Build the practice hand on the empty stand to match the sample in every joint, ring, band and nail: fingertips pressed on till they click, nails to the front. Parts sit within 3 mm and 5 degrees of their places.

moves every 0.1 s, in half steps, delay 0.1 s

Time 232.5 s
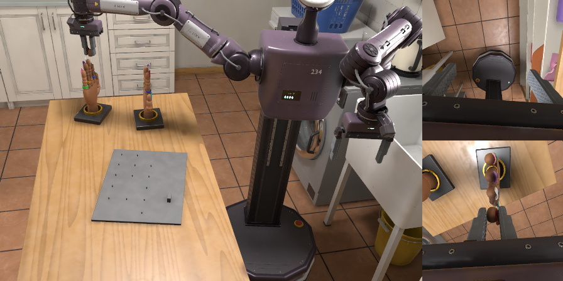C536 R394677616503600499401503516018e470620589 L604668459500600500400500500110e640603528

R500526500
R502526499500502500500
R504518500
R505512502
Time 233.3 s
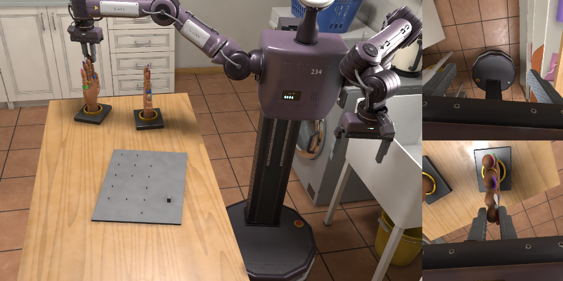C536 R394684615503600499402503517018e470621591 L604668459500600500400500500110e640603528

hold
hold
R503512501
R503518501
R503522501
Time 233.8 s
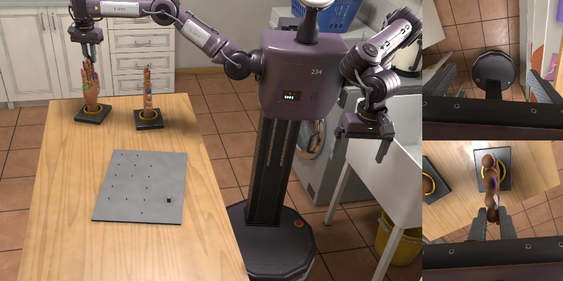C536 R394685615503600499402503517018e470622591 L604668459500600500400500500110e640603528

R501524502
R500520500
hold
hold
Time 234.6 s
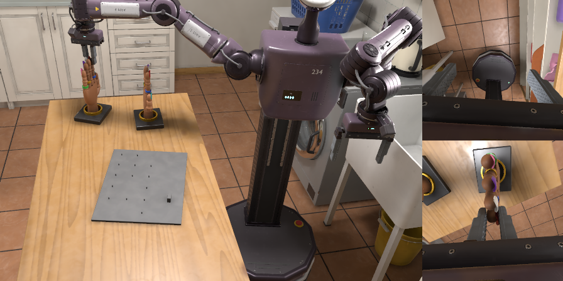C536 R394687615503600499402503517018e469622592 L604669459500600500400500500110e640603528

R503494501
hold
hold
hold
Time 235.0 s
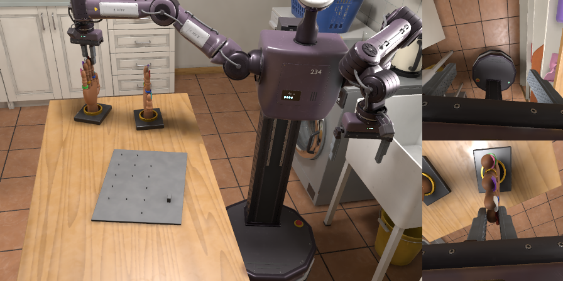C536 R393686615503600499402503517018e469622592 L604668459500600500400500500110e640603528

R503494503
hold
hold
R503500503
R505502502501500502510
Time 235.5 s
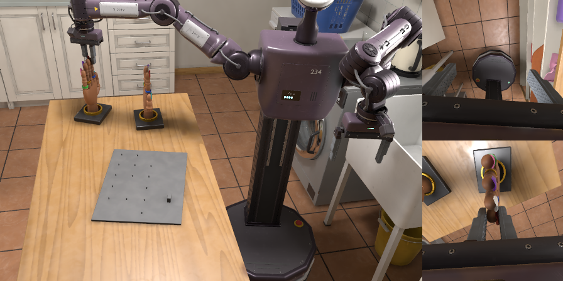C536 R393686615503600499402503517018e470622592 L604668459500600500400500500110e640603528

hold
hold
hold
hold
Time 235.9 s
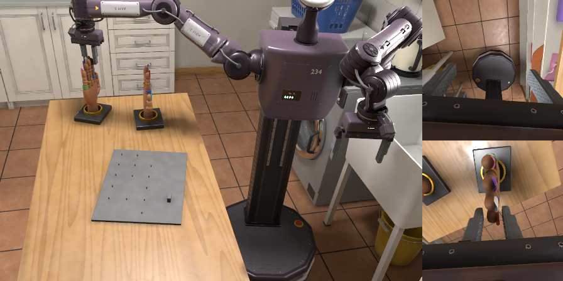C536 R394686615502600499402502517028e470621592 L604668459500600500400500500110e640603528

hold
R503496503
R503480503
R503458501
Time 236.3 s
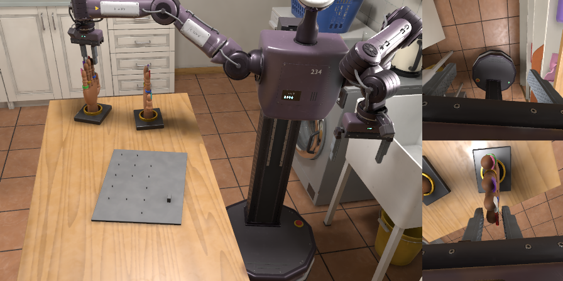C536 R394686615502600499402503517028e470621592 L604668459500600500400500500110e640603528

R501434502
R497418503
R486426503
R474448506499500503500
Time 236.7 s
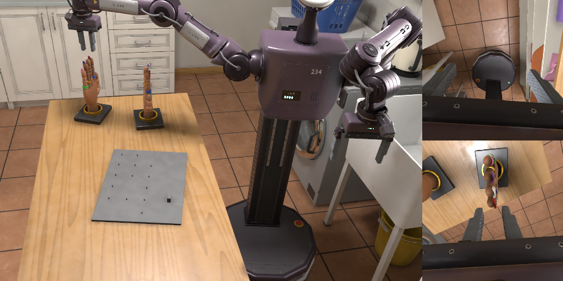C536 R392671615502600500402502517028e470620587 L604668459500600500400500500110e640603528

R458474507
R447494507499500503500e469572525
R455510504e481554524
R473518502501500504500
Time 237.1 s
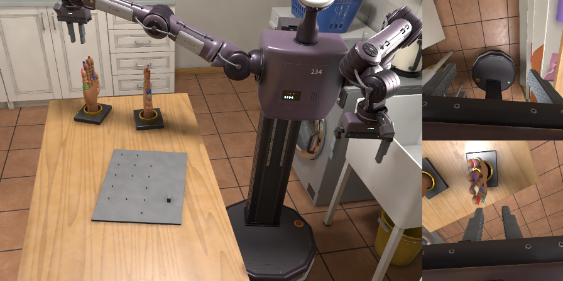C536 R383666616502600500401502517028e464631589 L604668459500600500400500500110e640603528

R488512502
R498504501
R503500501499500503500
hold
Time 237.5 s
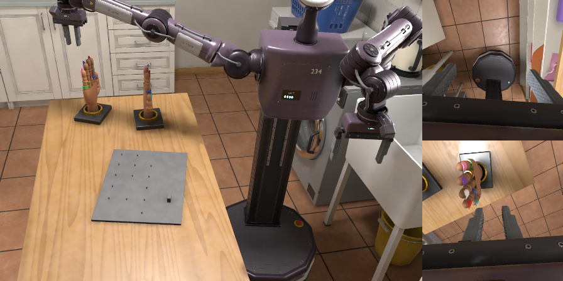C536 R380668616500600501401500517028e463635591 L604669459500600500400500500110e641602528

hold
hold
hold
R507498502
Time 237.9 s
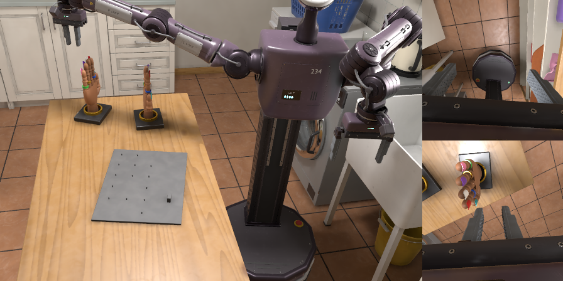C536 R379669616500600500401500517028e463635591 L604668459500600500400500500110e641602528

R510500503
R508500503
hold
hold
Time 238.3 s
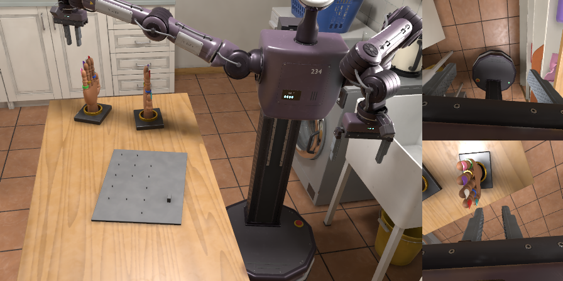C536 R380669616500600500401500517028e463634590 L604668459500600500400500500110e641602528

hold
hold
hold
hold
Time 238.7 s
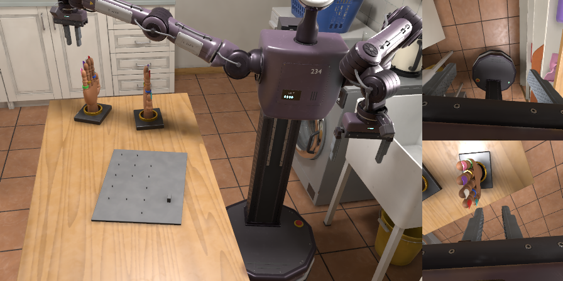C536 R380669616500600500401500517028e463634590 L604668459500600500400500500110e641602528

hold
hold
hold
hold
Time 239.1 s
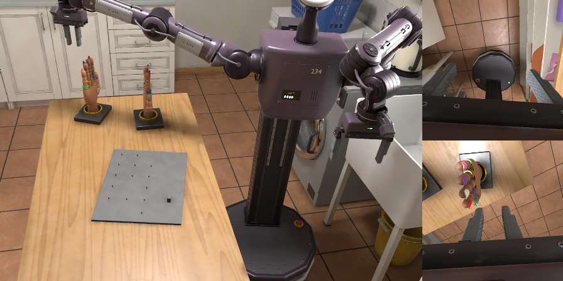C536 R380669616500600500401500517028e463634590 L604668459500600500400500500110e641602528

done
